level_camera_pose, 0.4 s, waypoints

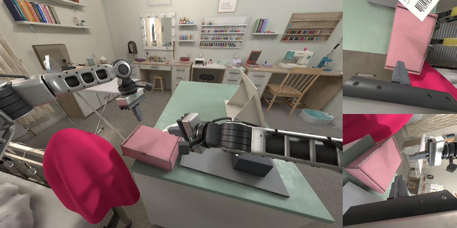R 3 280 308, -64 46 61, -39 -89 26, 0. L -140 299 410, 19 98 -7, -34 0 -94, 0. Base. Head 16 34. Camera 454, 0 56 83, 100 0 0
R501570327436546561461411526000 L465575352519598493466500406000 B500500500 E500500

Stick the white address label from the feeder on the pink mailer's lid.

R483569328422554532449416520000
